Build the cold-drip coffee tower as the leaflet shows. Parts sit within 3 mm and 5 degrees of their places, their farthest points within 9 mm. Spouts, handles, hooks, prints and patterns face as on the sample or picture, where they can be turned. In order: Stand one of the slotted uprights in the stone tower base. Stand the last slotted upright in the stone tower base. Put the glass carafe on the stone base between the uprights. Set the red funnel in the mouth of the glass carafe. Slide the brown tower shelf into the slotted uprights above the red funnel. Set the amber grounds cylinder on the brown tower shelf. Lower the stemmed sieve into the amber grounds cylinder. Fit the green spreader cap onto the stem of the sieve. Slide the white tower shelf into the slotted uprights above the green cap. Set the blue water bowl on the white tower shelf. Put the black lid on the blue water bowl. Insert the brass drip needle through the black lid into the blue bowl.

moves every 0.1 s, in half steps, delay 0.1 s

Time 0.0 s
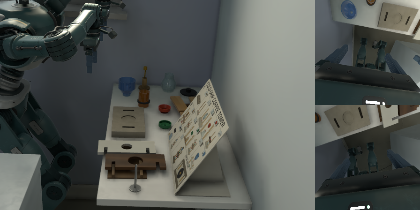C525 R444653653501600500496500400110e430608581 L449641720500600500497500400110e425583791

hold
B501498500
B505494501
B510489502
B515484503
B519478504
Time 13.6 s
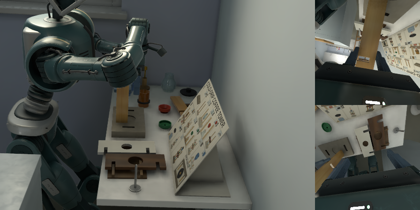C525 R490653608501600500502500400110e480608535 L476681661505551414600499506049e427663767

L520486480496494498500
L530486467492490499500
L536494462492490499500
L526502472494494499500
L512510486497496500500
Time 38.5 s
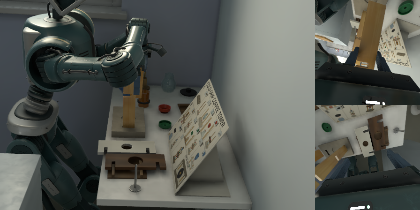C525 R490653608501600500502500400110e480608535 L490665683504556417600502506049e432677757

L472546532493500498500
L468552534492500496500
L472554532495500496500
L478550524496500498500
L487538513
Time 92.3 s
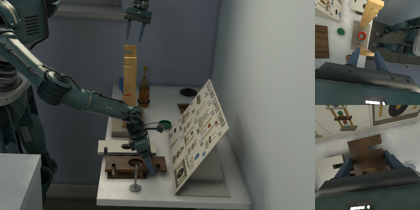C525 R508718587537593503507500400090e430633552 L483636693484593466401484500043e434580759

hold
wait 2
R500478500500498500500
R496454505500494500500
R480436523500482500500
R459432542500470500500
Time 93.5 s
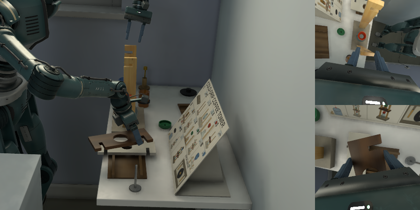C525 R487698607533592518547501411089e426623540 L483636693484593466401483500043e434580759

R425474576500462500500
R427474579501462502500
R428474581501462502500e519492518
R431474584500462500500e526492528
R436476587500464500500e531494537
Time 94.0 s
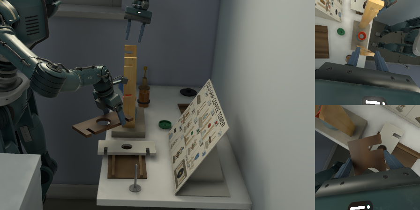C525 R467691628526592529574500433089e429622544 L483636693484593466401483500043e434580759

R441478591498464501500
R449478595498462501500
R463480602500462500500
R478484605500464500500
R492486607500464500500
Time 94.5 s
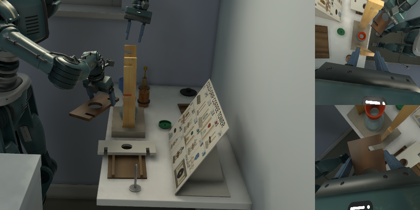C525 R455686654514593535593500463089e440622562 L483636693484593466401484500043e434580759

R502486607500462500500
R509484607500462500500e527488600
R514484600500464500500e519486597
R515484585500470500500
R513488566500476500500
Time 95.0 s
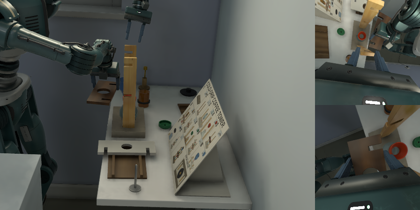C525 R457682681501593537600500496089e446620588 L483636693484593466401484500043e434580759

R510492543500486500500
R506496524502492499500
R503496510
hold
hold
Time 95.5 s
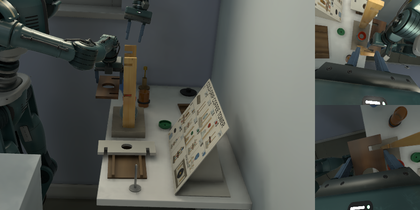C525 R459681688499593538600500504089e445620595 L483636693484593466401484500043e434580759

hold
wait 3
R504500499498500497500 L498510501
R510500500498500494500 L497518502
R513500500498502494500 L497522502
R512498499498502494500 L498520501
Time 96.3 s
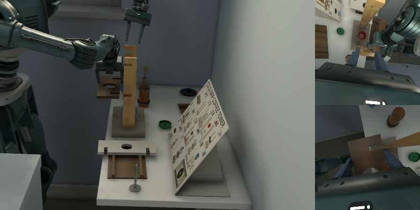C525 R461681688502593537600497503089e445620595 L482639693484593466401483500043e434581760

R509498498499500496500 L500516500
R507500500499500496500 L500512500499500498494
L500512500
L500514500
L498520501
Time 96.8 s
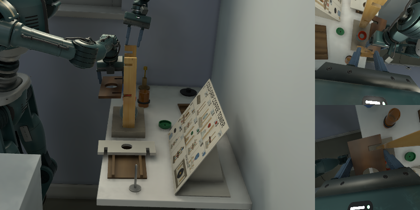C525 R462681687505593536600493503089e446619595 L482641693485593465401484500038e434582760

L497524502
L497526502
hold
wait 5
R507498502 L501530504
R512500503500502500500 L502536503
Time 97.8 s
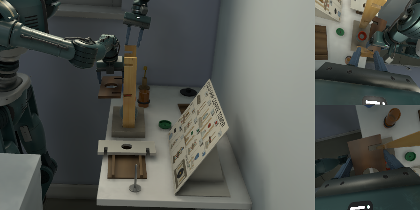C525 R462681687505593536600493503089e446619595 L482641693485592465401484500038e434583761

hold
R507504502 L504536505
R507504502497500500500 L504536505504500499500
L501536504
R506502501
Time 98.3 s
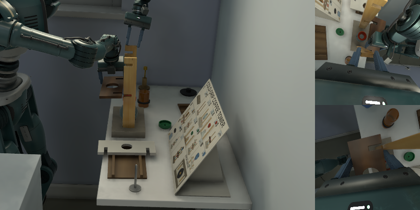C525 R463681688506593536600493502089e445619596 L483641693484592465401483500038e435583760

R506502501498500501500
R507500500
R508498501501500502500
R510500500503500500500
hold
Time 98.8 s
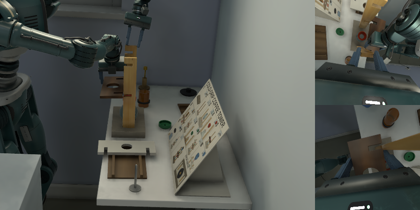C525 R464681688505593536600494502089e445620596 L483641693484592465401483500038e435583760

R510500500502500499500
hold
R510500500502502499500
R511500501502502499500
R511500501502502499500
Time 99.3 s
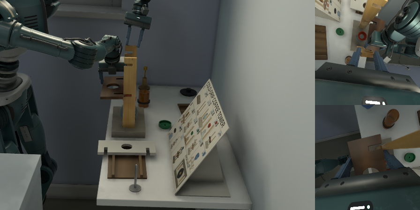C525 R464681688504593538600494503089e445620596 L483641693484592465401483500038e435583760

hold
R513500500501500502500
R513498500500500503500
R513498500498500504500
R516498501497500502500
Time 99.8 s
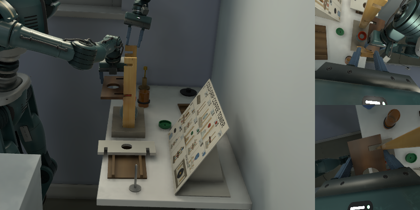C525 R464681688501593538600498504089e445620596 L483641693484592465401483500038e435583760

R516498501498500501500
hold
hold
R510500500
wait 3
R516500501 L498542504
R518500501499498498500 L496546505
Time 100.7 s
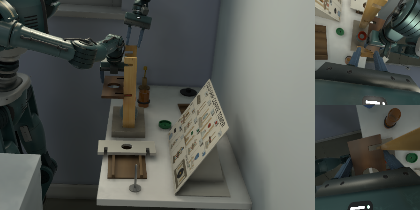C525 R465681688499593537600499504089e445620597 L483641693484592465401483500038e435583760

R520500500 L495550506
R520500500500498497500 L495554506
hold
L495554506
hold
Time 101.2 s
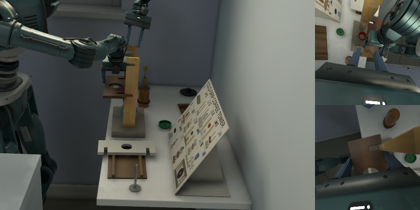C525 R466681688499593537600499505089e445620598 L483641693485592464401484500038e434583760

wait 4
R518500501 L495552506
R527500502502502499500 L495548509
R530500502500504497500 L495546509
R530502502 L493544508
R528502501503502498500 L495542506
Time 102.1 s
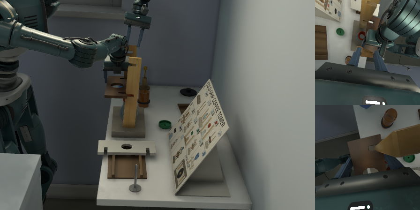C525 R469680688500593536600499502089e445620599 L482641693485592464401484500038e434583761

R524500499 L495540506
R522502499
R519502498502502496500
hold
hold
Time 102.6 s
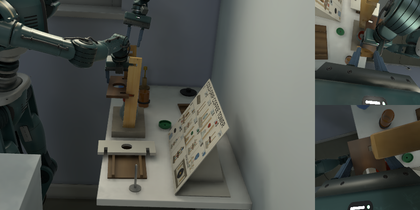C525 R470680688500593536600499502089e445620599 L482641693485592465401484500038e434583761

hold
hold
R513500500502500499500
hold
hold
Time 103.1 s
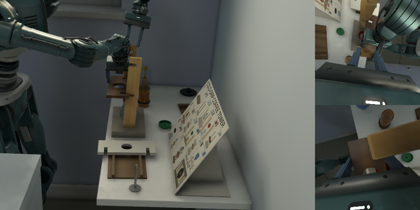C525 R471680688500593536600499502089e445620599 L482641693485592465401484500038e434583761

R507502500499500498500 L499540506
R502502499500500500515e503492498 L501540504
hold
hold
hold
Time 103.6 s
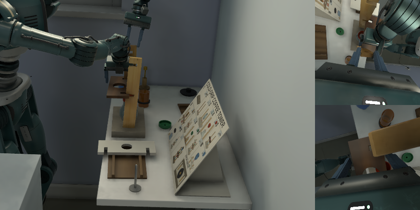C525 R470680688500593536600499501104e445619599 L482641693484592465401483500038e434583761

R503500500498500501486
R503484500
R502470503500504500500
R498478501498514501500
R493492500497526502500
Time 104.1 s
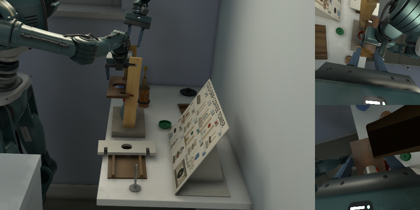C525 R470676688502593536600499497090e446616598 L482641693484592465401483500038e434583760

R493502498497534502500
R493504498498536504500
R492504499498536504500
R492504499497536502500
R492504499495536504500
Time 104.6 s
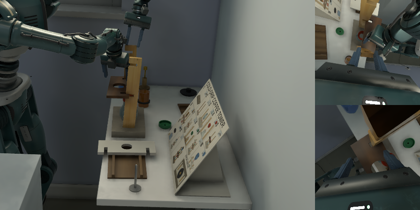C525 R467676687511594531593501464090e446615598 L482641693484592465401483500038e434583760

R492504499496538505500e500494507
R490504497498538504500
R492504496498536504500
R492504496496536505500
R490504497495538504500
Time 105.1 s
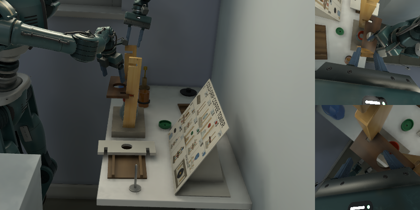C525 R463676686517596524576502435090e446615599 L482641693484592465401483500038e434583760

R490504497497538502500
R489504499498536504500e499498511
R489504496496536505500e499492516
R489502496495536504500e498498514
R490504497497538502500e497504515 Le500502500
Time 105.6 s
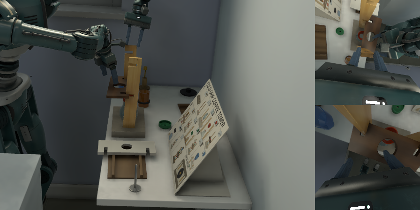C525 R460676684522597514548502413090e446614603 L482641693484592465401483500038e434583760

R489504499498538504500
R489504496496536505500
R489504496496536505500
R489504496497536502500
R490504497497534502500
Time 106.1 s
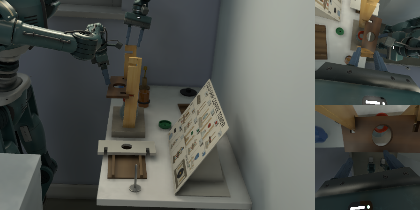C525 R456677683522597504515500401090e444616607 L482641693484592465401483500038e434582760

R492514499498526504500
R497524500500516503500
R502526499498508501500
R503522500
hold
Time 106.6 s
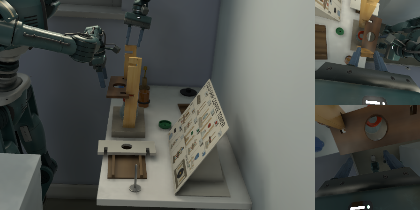C525 R454681682521598500501499400090e443619609 L482641693484592465401483500038e434582760

R504506502500500500500
hold
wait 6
R507504502
hold
hold
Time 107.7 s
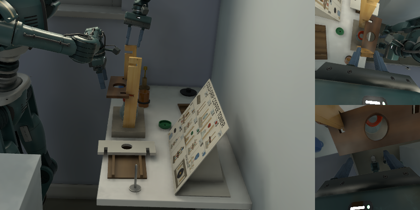C525 R455682683522598500501499400090e443620609 L482641693484592465401483500038e434582760

hold
R511504501 L503538508
R518504501 L506538508
R521502501 L508538507
R521502501 L508538507
R521502501 L509538508
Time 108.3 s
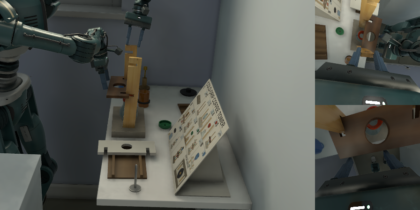C525 R457682683521598500501499400090e443620609 L483641694484592465402483500038e435582760

R528502501e502488503 L512538509
R532502498e503490500
R530504497 L509538508
R524502499
R523500500499500496500
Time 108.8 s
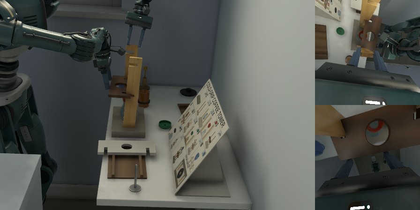C525 R459682683520598500501500400090e443619610 L484641694484592465401483500038e435582759

R522502499 L505540506
R522502499
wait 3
R529502498498498494500 L505544504
R536504498 L508548504
R540504497497498492500 L508552504
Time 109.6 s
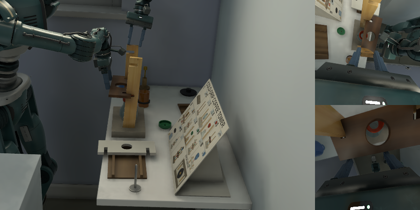C525 R460682683520598500500499400090e443619610 L485641694485592465401484500038e435583759

R543504497 L507556502
hold
hold
hold
hold
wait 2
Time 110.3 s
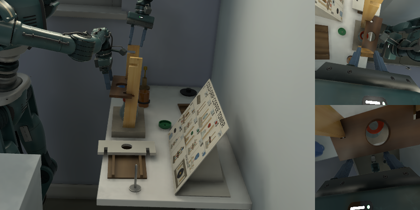C525 R460682683519598499500499400091e443619610 L485641694485592465401484500038e436583759

hold
R544504499499498488500 L496556505
R549504498 L495556506
R550504497500498487500 L492556506
R529504495
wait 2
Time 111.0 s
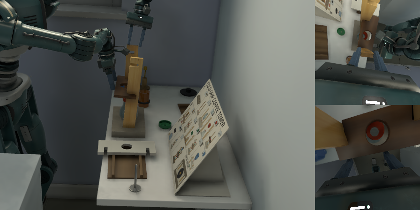C525 R465682682523597500501499400090e443618610 L484641694484592464401483500038e435583759

R519504498
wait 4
R525504496499496498500
R530504497 L504554505
R535504496499496498500 L505554504
R534504494499494498500 L505554504
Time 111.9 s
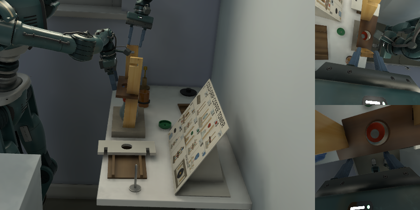C525 R467682682523597500502499400090e443618610 L485641693484592464401483500038e436583759

R532504496500494500500 L505554504
R530504497
R523504500499500498500
hold
hold
hold
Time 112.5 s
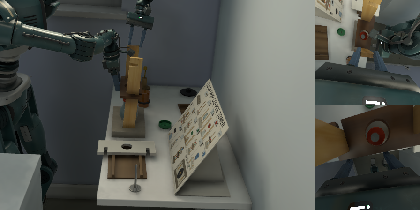C525 R469682682521598501505500400090e443618609 L485641693484592464401483500038e436583759

hold
hold
R517502499
hold
hold
R519500498498498497500 L502556506
R520498497498496497500
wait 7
R520498497
R522496496498496497500 L504556505
hold
R522496496496496495500
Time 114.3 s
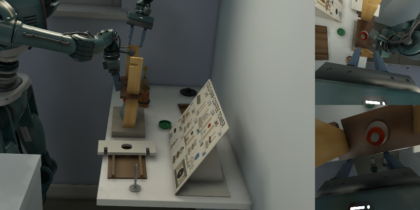C525 R469682681520598501506500400090e443618609 L485641693484592464401483500038e436583758

hold
hold
hold
hold
hold
hold
R523494497497496492500
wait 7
R509498498496498495500
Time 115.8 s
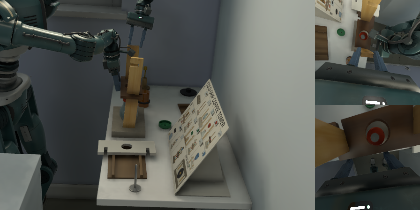C525 R470682681521598501506500400090e443618609 L485641693484592464402483500038e436583758

R496498498498498497500
R484490499499498498500
R478480501500498503460e505486491
R486460501502490503460e511472484
R496446498502480503460
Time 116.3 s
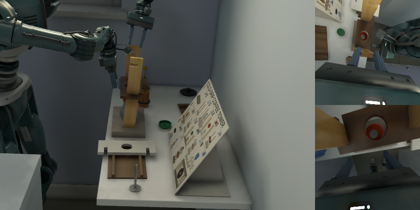C525 R465676681521598503509501400079e445615606 L485641693483592464402482500038e436583758

R504450495504472502463
R508464494505466504500
R512472493505464504500
R512472493505464504500
R511472494507464502500
